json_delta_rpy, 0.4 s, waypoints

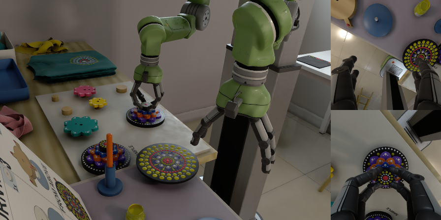R 315 -61 843, 1 0 -100, -75 66 0, 13, tips 20 -14 144, 18 15 145, -18 14 145, -18 -15 145. L 367 413 986, 0 0 -100, 51 -86 0, 126, tips 18 74 147, 18 -74 147, -18 -74 147, -18 74 147. Base. Camera 764 781 1338, -47 -75 -47, -87 49 8

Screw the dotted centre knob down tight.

{"right": {"position": {"x": -0.1, "y": -0.8, "z": -12.1}, "rotation": {"roll": 0.2, "pitch": 0.5, "yaw": -49.8}, "grip": 0.00, "thumb": {"thumb_x": -2.4, "thumb_y": 26.6, "thumb_z": -15.2}, "index": {"index_x": 0.0, "index_y": -41.3, "index_z": -28.0}, "middle": {"middle_x": 0.0, "middle_y": -39.4, "middle_z": -27.0}, "ring": {"ring_x": 0.0, "ring_y": 41.2, "ring_z": -27.3}}, "left": {"position": {"x": 1.9, "y": 0.6, "z": -1.1}, "rotation": {"roll": 0.0, "pitch": 0.1, "yaw": 0.0}}, "base": {"forward": -0.3, "left": 0.4, "turn_left": 0.0}}
